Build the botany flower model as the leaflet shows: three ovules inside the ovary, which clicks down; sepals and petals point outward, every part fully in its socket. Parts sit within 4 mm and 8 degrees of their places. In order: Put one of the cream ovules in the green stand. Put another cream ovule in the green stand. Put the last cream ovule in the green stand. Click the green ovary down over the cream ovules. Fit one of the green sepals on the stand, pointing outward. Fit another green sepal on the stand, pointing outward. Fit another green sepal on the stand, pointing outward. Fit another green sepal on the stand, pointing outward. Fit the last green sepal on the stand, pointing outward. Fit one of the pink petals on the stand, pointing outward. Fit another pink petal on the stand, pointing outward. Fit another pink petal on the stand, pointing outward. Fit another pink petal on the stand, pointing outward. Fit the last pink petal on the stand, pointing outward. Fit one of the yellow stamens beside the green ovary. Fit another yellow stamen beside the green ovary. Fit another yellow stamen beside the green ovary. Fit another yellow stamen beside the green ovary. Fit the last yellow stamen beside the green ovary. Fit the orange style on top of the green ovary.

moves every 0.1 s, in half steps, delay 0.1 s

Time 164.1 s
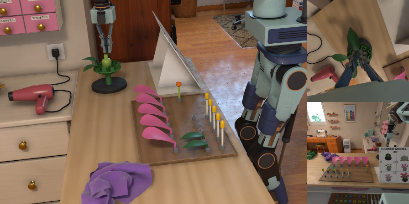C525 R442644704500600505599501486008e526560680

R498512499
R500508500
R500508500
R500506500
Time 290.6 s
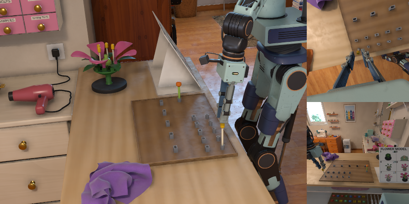C525 R545653546484599499490500599028e603540608

R502518501
R500508500
hold
hold
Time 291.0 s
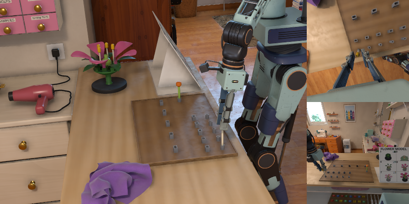C525 R545658546484599499490500599028e602542607

R501498498500500500479
hold
R500500500
hold
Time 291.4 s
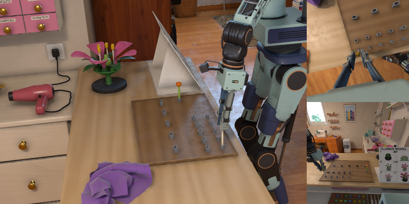C525 R545658546484599498490500599016e602542607

hold
hold
hold
hold
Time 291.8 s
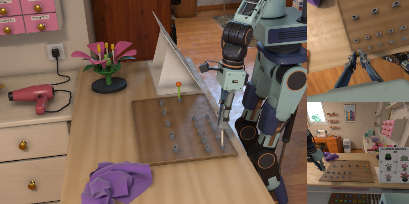C525 R545658546484599498490500599012e602542607

R500478500
R498456505
R481438529
R461438555
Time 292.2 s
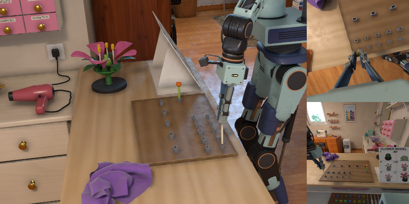C525 R544650549484599498489500599012e603536609

R444450578e482442536
R433466593e474452534
R429478597
R428482599
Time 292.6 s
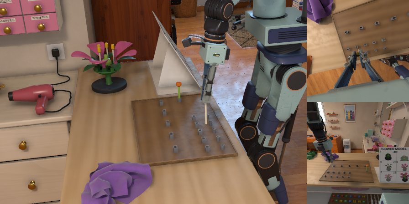C525 R532641565484599498489500599012e599527616

R427484601
R428482599
R430482600
R427484601
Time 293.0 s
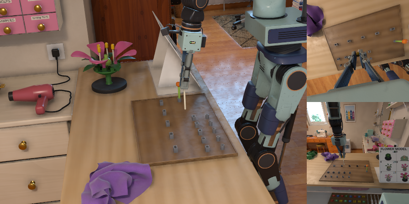C525 R517638586485599498489500599012e590518625

R427484601
R429484597
R430484598e460490537
R427482601
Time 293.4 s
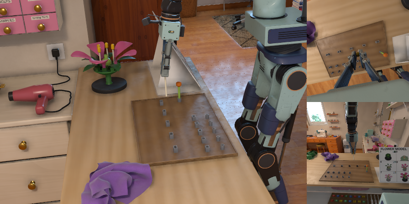C525 R501634608485599498489500599012e579514635

R428482599
R428482599
R427484601502502501500
R428484599
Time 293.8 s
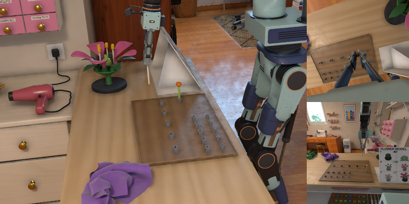C525 R486630630485599498490500599012e570512644

R427484601
R428482599
R428482599e453518543
R428482599e451524542
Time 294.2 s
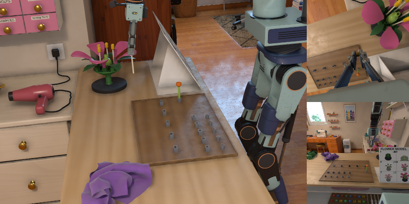C525 R470627652485599499490500600012e559514654

R428484599e449528545
R430484600e450532550
R432488595e451536551
R439496584e455540548
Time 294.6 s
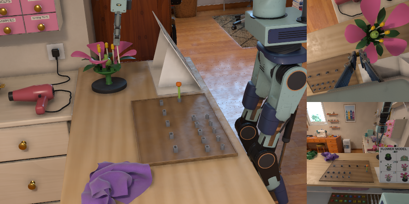C525 R455623674485599499490500600012e548521664

R450506568e461538539
R461516553
R477522532
R491528511
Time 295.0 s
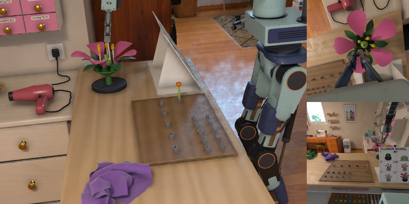C525 R445626688485599499490500600012e538531674

R497520501
R500514500
R500508500
R500508500
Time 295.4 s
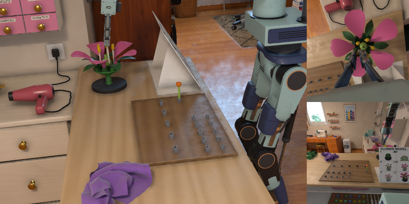C525 R444629688485599499490500600012e537532674

hold
R500504500
hold
hold
